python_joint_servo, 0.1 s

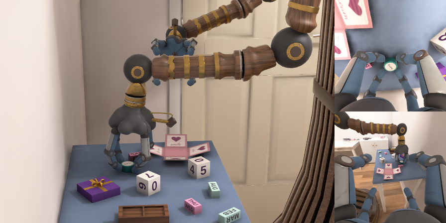R joints 99 40 -121 89 120 -69 28, 463 -166 1031, 6 98 -21, 69 -19 -69, 140, tips 0 -80 179, 80 0 179, 0 80 179, -80 0 179. L joints -4 5 2 83 0 -80 -48, 607 222 840, 12 -1 -99, -64 77 -9, 49, tips 0 36 177, 33 0 176, 0 -33 176, -32 0 176. Torso joints 645. Base. Camera 523 1665 1472, -2 -95 -31, -100 2 0
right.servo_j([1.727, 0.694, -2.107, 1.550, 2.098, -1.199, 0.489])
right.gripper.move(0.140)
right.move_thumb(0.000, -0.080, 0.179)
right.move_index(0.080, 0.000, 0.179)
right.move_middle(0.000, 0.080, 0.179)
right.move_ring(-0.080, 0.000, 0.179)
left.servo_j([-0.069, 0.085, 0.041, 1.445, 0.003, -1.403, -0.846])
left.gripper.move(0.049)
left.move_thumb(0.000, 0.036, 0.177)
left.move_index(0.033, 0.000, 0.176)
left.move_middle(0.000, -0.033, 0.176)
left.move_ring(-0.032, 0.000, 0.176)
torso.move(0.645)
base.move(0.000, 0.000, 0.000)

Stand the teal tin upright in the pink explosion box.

right.servo_j([1.728, 0.694, -2.108, 1.551, 2.098, -1.198, 0.488])
left.servo_j([-0.068, 0.082, 0.041, 1.448, 0.005, -1.401, -0.847])
left.gripper.move(0.038)
left.move_thumb(0.000, 0.034, 0.176)
left.move_index(0.031, 0.000, 0.176)
left.move_middle(0.000, -0.031, 0.176)
left.move_ring(-0.031, 0.000, 0.176)
